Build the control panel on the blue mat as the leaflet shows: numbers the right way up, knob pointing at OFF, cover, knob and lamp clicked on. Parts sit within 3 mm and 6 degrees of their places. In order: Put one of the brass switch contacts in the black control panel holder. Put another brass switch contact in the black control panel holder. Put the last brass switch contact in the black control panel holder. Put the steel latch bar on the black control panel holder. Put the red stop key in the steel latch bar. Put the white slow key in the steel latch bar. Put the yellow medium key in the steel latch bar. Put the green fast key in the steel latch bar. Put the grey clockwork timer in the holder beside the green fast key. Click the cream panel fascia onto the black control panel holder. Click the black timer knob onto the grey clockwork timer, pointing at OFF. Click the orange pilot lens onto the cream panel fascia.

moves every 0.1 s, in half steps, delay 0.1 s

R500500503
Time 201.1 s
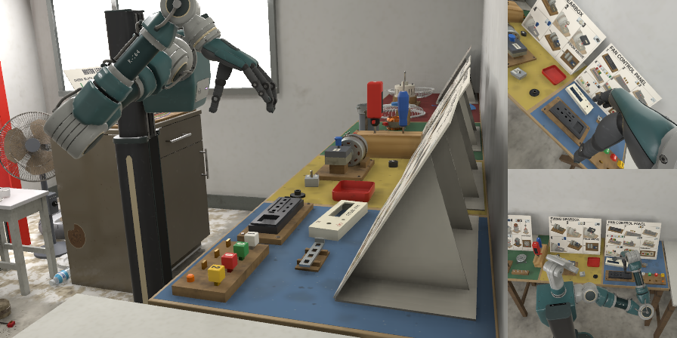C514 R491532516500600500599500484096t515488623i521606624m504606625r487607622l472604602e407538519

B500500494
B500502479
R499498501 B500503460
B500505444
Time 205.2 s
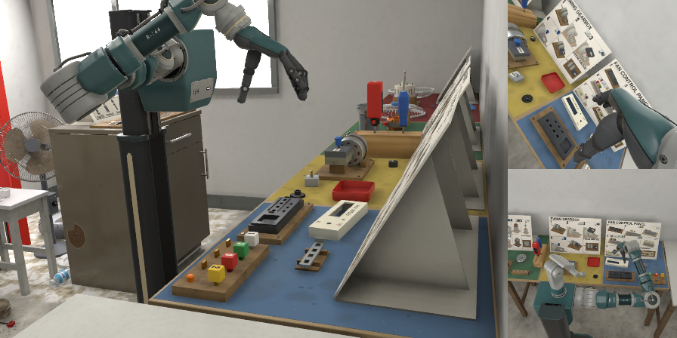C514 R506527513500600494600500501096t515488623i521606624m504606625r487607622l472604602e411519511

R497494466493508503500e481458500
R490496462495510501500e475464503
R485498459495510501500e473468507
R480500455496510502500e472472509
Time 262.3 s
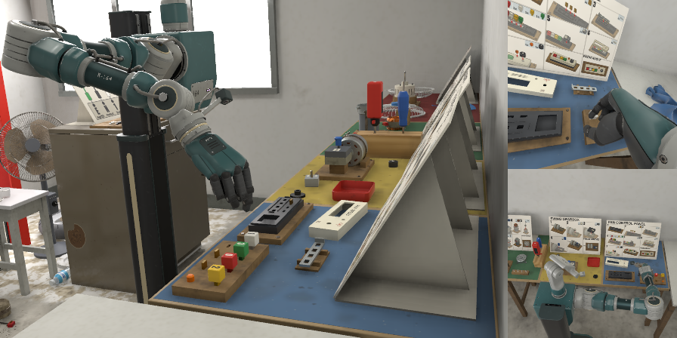C514 R487571478515598513567499425006t515532624i515561625m507543575r490540566l479539559e390498520

R458524433478446517500
R466532444480454514500
R476534462485468510500
R485530482491484504500
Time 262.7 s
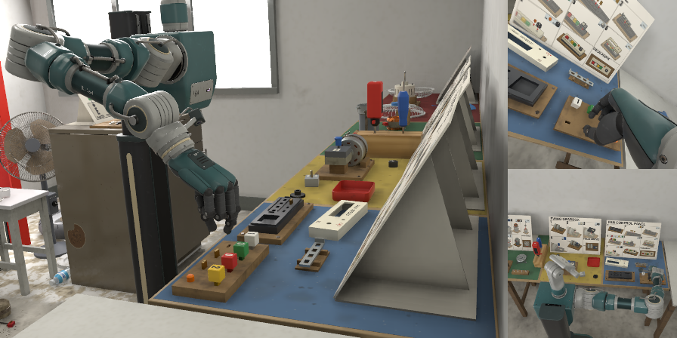C514 R478578463501600501589500454006t515532624i515561625m507543575r490540566l479539559e393501518

R493522496
R497514501
R501506503
hold
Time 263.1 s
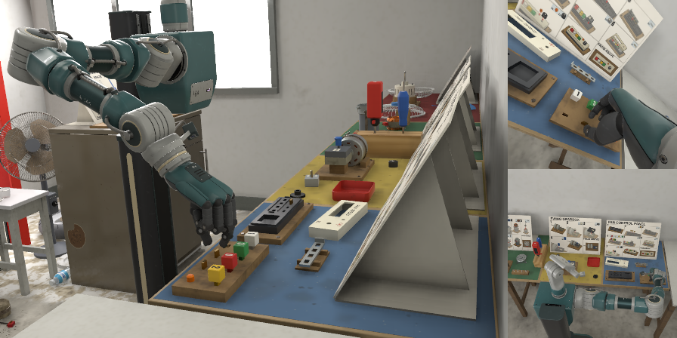C514 R477581462501600500590499456006t515532624i515561625m507543575r490540566l479539559e393502517

R500500504
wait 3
R500500504
R501502503499498502500
R501504503
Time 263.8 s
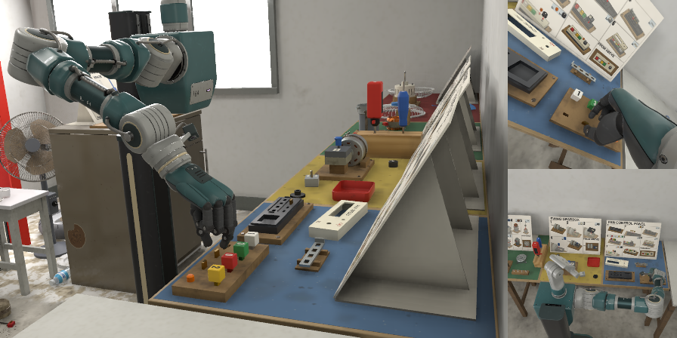C514 R477581462500600500590499456006t515532624i515561625m507543575r490540566l479539559e394502517

R501506503502498501500
R501508503
R501508503
R499508502
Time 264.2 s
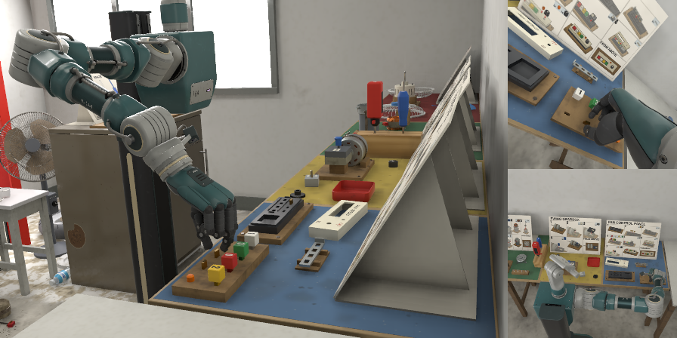C514 R477583462500600500590501457006t515532624i515561625m507543575r490540566l479539559e394503517

R498508503
R498506503
hold
R501500503
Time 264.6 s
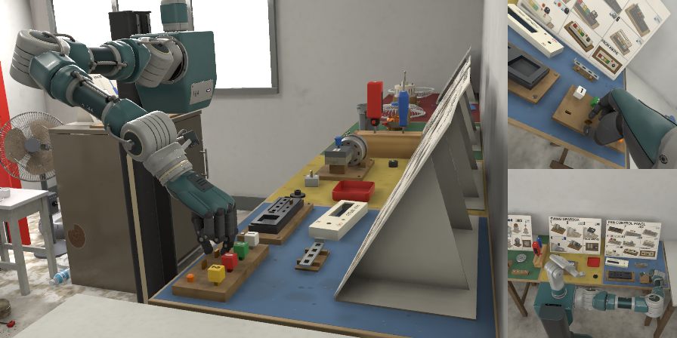C514 R477585462500600501590501457006t515532624i515561625m507543575r490540566l479539559e395504517

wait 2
Rt500502500i500499500
Rt500505500i500496500
hold
Rt500504500i500496500
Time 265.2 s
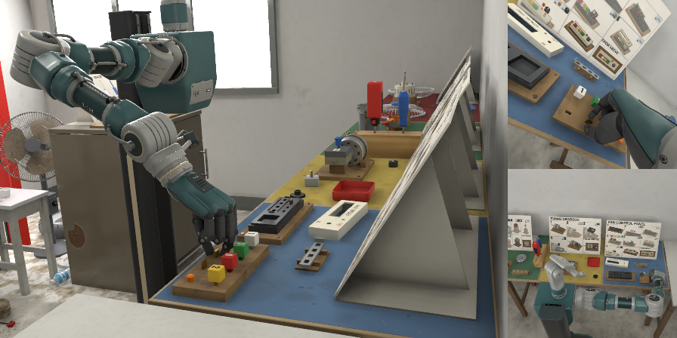C514 R477585462500600500590501457003t515534624i516560625m507543575r490540566l479539559e395504517

Rt500504500i500495500
Rt500504500
Rt500504500i501495500
Rt500501500i500497500
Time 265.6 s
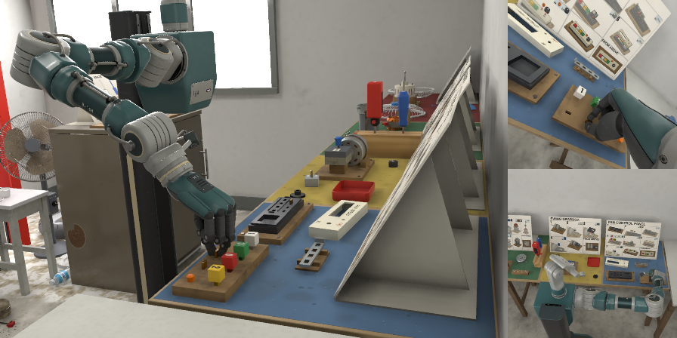C514 R477585462500600500590501457000t515538625i516556626m507543575r490540566l479539559e395504517

Rt501504498i501495498m500500498r500500499l500500499
Rt501506498i501493497m500500497r500500497l501500497
Rt501509497i501493497m500500497
Ri501493498m500500497r500500497
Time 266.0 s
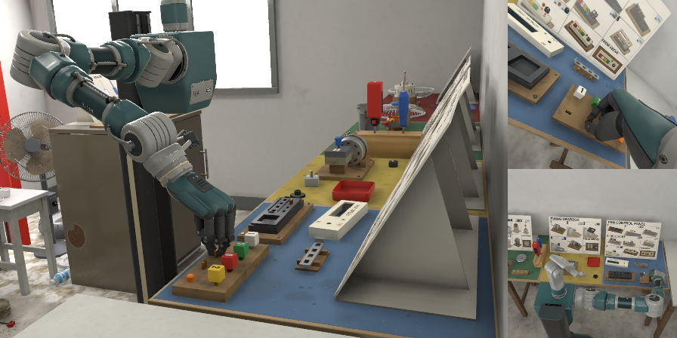C514 R477585462500600500590501457000t515539624i516554625m507544573r490540564l479539558e395504517

Rt500507498m500500497r500500497l500500498
Ri501492498m500500497l500500498
Rm500500497r500500497l500500498
hold
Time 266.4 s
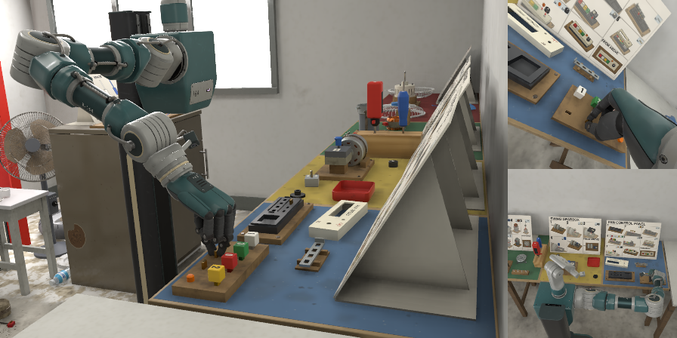C514 R477585462500600500590501457000t515539624i516554626m507544569r490540561l479539555e395504517

R501490503t501507498m500500497r500501498l500501498
R500474504
R504458512
R514450527m500501499r500501499l500501499
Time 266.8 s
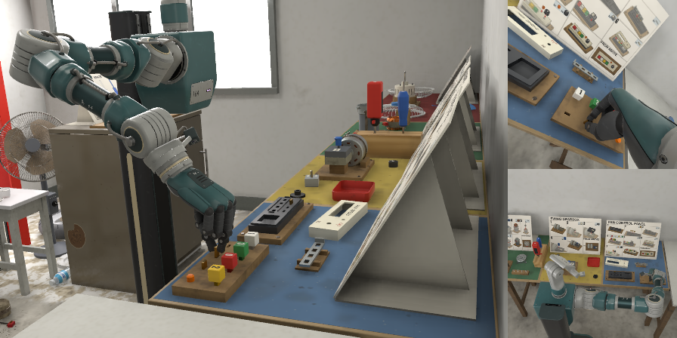C514 R477582462500600500590501457000t515539624i516554626m507544566r490541559l478540553e394503517

R532452552
R548458575
R558468593
R563476601
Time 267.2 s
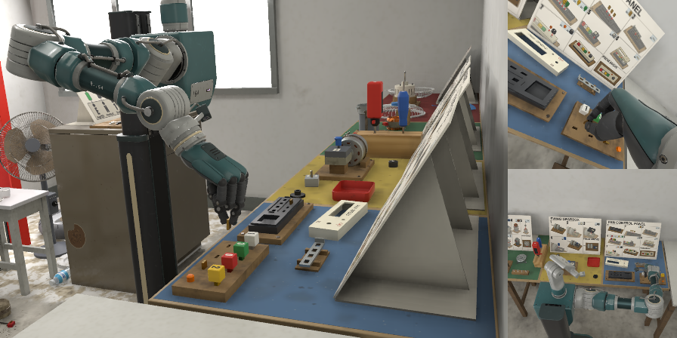C514 R484574473500600500590500457000t515539624i516554626m507545565r490542558l478541552e393500518

R566486605
R567492603
R567500603
R565506602
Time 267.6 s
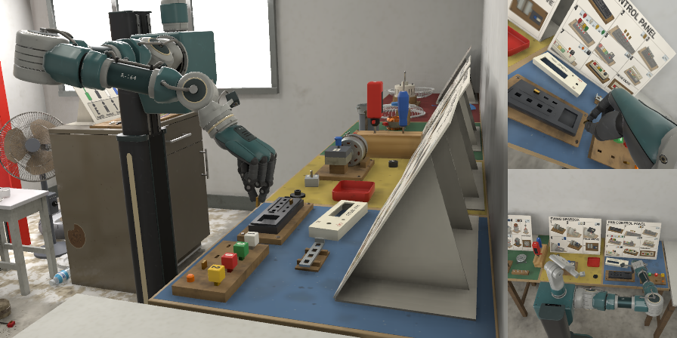C514 R498571493499600500590501457000t515539624i516554626m507545565r490542558l478541552e396503516

R560512594
R550518579
R535522558
R519524535
